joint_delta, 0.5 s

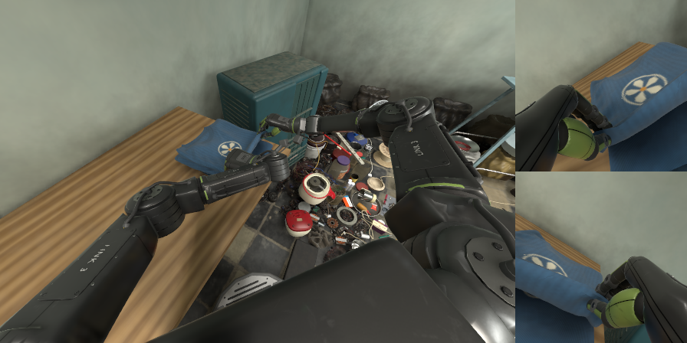R joints 87 45 -128 62 -138 -36 -123, 644 -251 107, 37 47 -80, 62 52 59, 0, tips 23 41 124, 21 59 128, 3 52 127, -12 47 122, -28 49 109. L joints 65 -15 -91 70 10 -114 116, 508 -97 104, 37 15 -92, -71 -59 -38, 2, tips 12 -36 125, 22 -52 126, 4 -54 128, -13 -50 123, -28 -49 109. Torso joints 434. Base. Head -20 52. Camera 95 -29 596, 58 -21 -79, -34 -94 0

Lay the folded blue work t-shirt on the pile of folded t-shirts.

R494503499499499498496500t499540474i497466484m502485491r500500500l500500500 L501495487496517504517498t509454473i496529485m501518490r501502499l500499500 T499 B500500500 E501500
